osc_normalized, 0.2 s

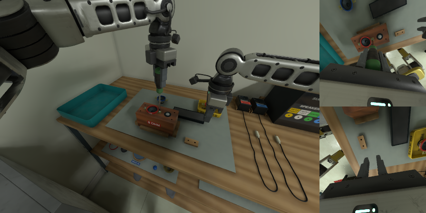R 425 -186 993, -1 0 -100, 93 -36 -1, 22. L 498 3 1104, 0 0 -100, -81 -58 0, 29. Base. Head 0 40. Camera 125 1 1295, 77 1 -64, 1 -100 0

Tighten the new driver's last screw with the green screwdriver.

[0.000, 0.000, 0.000, 0.000, 0.000, 0.000, 0.60, 0.006, 0.001, -0.001, 0.000, 0.000, 0.718, 1.00, 0.000, 0.000, 0.000, 0.000, 0.000]
